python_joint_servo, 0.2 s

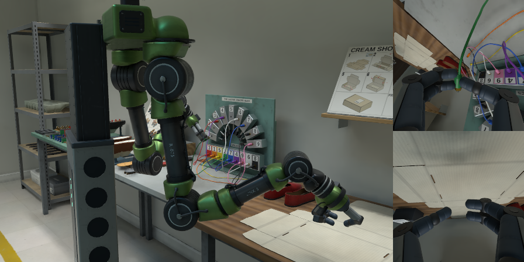R joints 35 0 121 0 -69 -132, 516 -440 124, 55 20 -81, -35 94 0, 23, tips 0 -20 130, 12 20 130, -12 20 130. L joints 39 8 132 19 -102 -133, 473 375 225, 41 -52 -75, 53 81 -27, 3, tips 0 10 126, 12 -10 131, -12 -11 131. Torso joints 597. Base. Camera -254 -1171 564, 40 90 -17, 92 -40 -1
right.servo_j([0.604, -0.006, 2.112, -0.002, -1.206, -2.296])
right.gripper.move(0.023)
right.move_thumb(0.000, -0.020, 0.130)
right.move_index(0.012, 0.020, 0.130)
right.move_middle(-0.012, 0.020, 0.130)
left.servo_j([0.680, 0.144, 2.307, 0.327, -1.780, -2.318])
left.gripper.move(0.003)
left.move_thumb(0.000, 0.010, 0.126)
left.move_index(0.012, -0.010, 0.131)
left.move_middle(-0.012, -0.011, 0.131)
torso.move(0.597)
base.move(0.000, 0.000, 0.000)

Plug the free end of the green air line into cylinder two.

right.servo_j([0.603, -0.006, 2.112, -0.003, -1.206, -2.295])
right.move_index(0.012, 0.020, 0.131)
right.move_middle(-0.012, 0.019, 0.130)
left.servo_j([0.858, 0.240, 2.236, 0.438, -1.821, -2.288])
left.gripper.move(0.000)
left.move_thumb(0.000, -0.010, 0.111)
left.move_index(0.012, 0.009, 0.117)
left.move_middle(-0.012, 0.009, 0.117)
